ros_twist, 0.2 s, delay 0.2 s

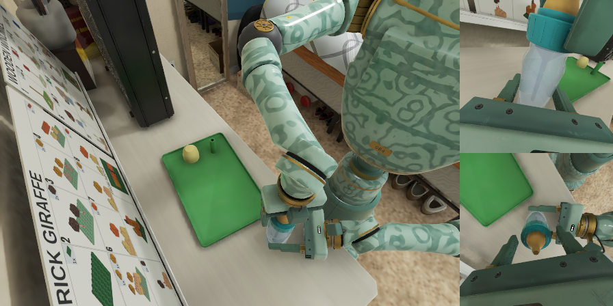R 512 -74 146, 0 0 -100, -78 62 0, 78. L 518 -83 50, 58 -79 -20, -80 -59 0, 61. Base. Camera 750 -9 692, -42 -40 -81, -68 73 -1

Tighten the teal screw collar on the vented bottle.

right_twist: {linear: {x: -0.002, y: -0.002, z: 0.003}, angular: {x: 0.00, y: 0.00, z: 0.00}}
right_gripper: {position: 0.045}
left_twist: {linear: {x: -0.003, y: -0.001, z: 0.001}, angular: {x: 0.01, y: 0.01, z: -0.01}}
left_gripper: {position: 0.045}
cmd_vel: {linear: {x: 0.000, y: 0.000}, angular: {z: 0.00}}
